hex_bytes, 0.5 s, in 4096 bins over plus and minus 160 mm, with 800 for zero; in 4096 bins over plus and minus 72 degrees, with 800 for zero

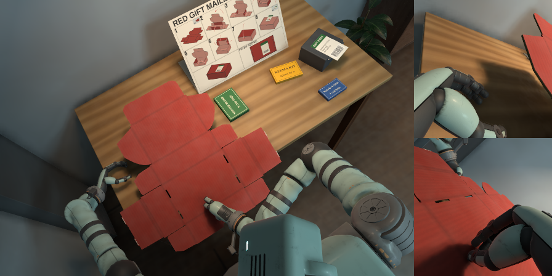R -117 1027 229, -45 81 38, -62 -59 52, 5, tips 13 30 105, 17 47 106, 4 47 105. L -407 998 356, 86 33 38, 46 -21 -86, 44, tips 13 -11 104, 18 -68 105, 3 -67 105. Base. Camera 1811, -11 90 42, 99 12 0

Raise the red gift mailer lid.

800800800800800800E8280781680780080080080080080093E7BDB647A3824824738800800800800800800800800800800800800
